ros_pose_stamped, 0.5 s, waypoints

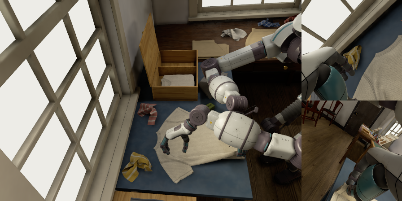R 628 247 63, 7 20 -98, 38 90 22, 0, tips 22 50 152, 29 67 154, 7 65 153. L 948 159 121, 9 21 -97, -94 33 -1, 62, tips 19 -16 153, 32 -99 156, 5 -97 155. Base. Camera 1153 883 1156, -12 -73 -67, -96 26 -11
right_pose: {position: {x: 0.6278, y: 0.2467, z: 0.0635}, orientation: {x: 0.194, y: 0.975, z: 0.108, w: 0.016}}
right_gripper: {position: 0.0000}
right_thumb: {thumb_x: 0.0216, thumb_y: 0.0503, thumb_z: 0.1518}
right_index: {index_x: 0.0293, index_y: 0.0672, index_z: 0.1544}
right_middle: {middle_x: 0.0065, middle_y: 0.0647, middle_z: 0.1532}
left_pose: {position: {x: 0.9478, y: 0.1590, z: 0.1213}, orientation: {x: -0.577, y: 0.809, z: 0.060, w: 0.096}}
left_gripper: {position: 0.0619}
left_thumb: {thumb_x: 0.0192, thumb_y: -0.0159, thumb_z: 0.1526}
left_index: {index_x: 0.0322, index_y: -0.0991, index_z: 0.1561}
left_middle: {middle_x: 0.0054, middle_y: -0.0972, middle_z: 0.1551}
base: {forward: 0.0000, left: 0.0000, turn_left: 0.000}

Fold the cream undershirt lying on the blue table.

right_pose: {position: {x: 0.6278, y: 0.2472, z: 0.0634}, orientation: {x: 0.194, y: 0.975, z: 0.108, w: 0.016}}
right_thumb: {thumb_x: 0.0244, thumb_y: 0.0712, thumb_z: 0.1435}
right_index: {index_x: 0.0288, index_y: 0.0509, index_z: 0.1476}
right_middle: {middle_x: 0.0068, middle_y: 0.0588, middle_z: 0.1502}
left_pose: {position: {x: 0.9571, y: 0.2019, z: 0.0961}, orientation: {x: -0.608, y: 0.792, z: 0.024, w: 0.054}}
left_gripper: {position: 0.0616}
left_thumb: {thumb_x: 0.0202, thumb_y: -0.0161, thumb_z: 0.1526}
left_index: {index_x: 0.0309, index_y: -0.0992, index_z: 0.1555}
left_middle: {middle_x: 0.0057, middle_y: -0.0977, middle_z: 0.1551}
